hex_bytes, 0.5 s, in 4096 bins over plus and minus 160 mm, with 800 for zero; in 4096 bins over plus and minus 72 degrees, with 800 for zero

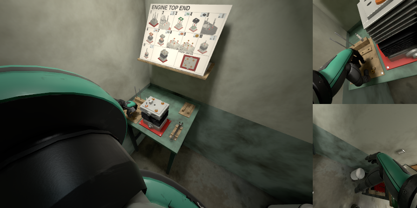R 576 147 -108, 0 100 0, 68 0 73, 96, tips 15 -12 123, 21 106 124, 4 106 125, -13 107 122, -28 104 102. L -170 581 478, 0 100 0, -40 0 -92, 11, tips 18 -28 106, 18 -65 108, 7 -44 74, -10 -40 66, -21 -39 60. Base. Head 43 45. Camera 640, 0 71 70, 100 1 0

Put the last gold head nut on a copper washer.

8008008008008008000008008008008008008008008008008008008008008008007E082B9E47F77FB7A5E25800800800800800800800800800800800800800800800800800800800800
